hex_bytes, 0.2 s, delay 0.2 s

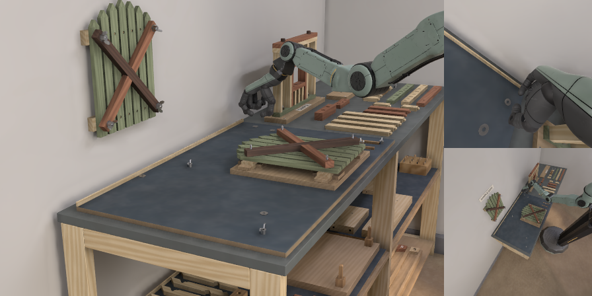R 114 537 2105, 0 100 0, -87 0 49, 13, tips 22 34 129, 23 79 130, 8 52 89, -13 48 79. Base. Camera 580, -1 29 96, 100 2 0

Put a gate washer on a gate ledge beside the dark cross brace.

84A803888800800800E2F800800800800800800800800800800800800800800800
